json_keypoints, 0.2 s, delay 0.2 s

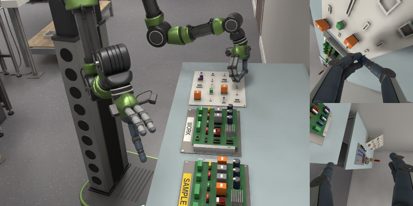R 460 -582 257, 67 -62 -41, 30 -28 91, 126, tips 0 -75 146, 12 74 147, -12 74 147. L 542 144 63, 2 -61 -79, 60 64 -48, 0, tips 0 8 145, 12 -7 146, -12 -2 145. Base. Camera 775 -1138 787, -37 75 -54, 91 40 -8
{"right": {"points": [379.4, -507.2, 306.5, 437.8, -561.4, 190.8, 481.3, -602.3, 324.1], "thumb": [0.0, -74.9, 145.6], "index": [11.5, 73.7, 146.7], "middle": [-11.5, 73.7, 146.7]}, "left": {"points": [539.5, 217.3, 158.1, 548.3, 150.1, 58.6, 536.3, 137.3, 68.2], "thumb": [0.0, 7.8, 144.9], "index": [11.5, -6.6, 146.4], "middle": [-11.5, -2.1, 144.5]}, "base": [0.0, 0.0, 0.000]}

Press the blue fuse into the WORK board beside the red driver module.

{"right": {"points": [379.7, -507.0, 306.6, 438.0, -561.2, 190.8, 481.5, -602.2, 324.1], "index": [11.5, 73.6, 146.8], "middle": [-11.5, 73.6, 146.8]}, "left": {"points": [539.9, 248.0, 125.5, 549.3, 178.6, 27.6, 537.3, 166.0, 37.4], "thumb": [0.0, 6.0, 144.4], "index": [11.5, -2.6, 144.6], "middle": [-11.5, -2.9, 145.7]}}
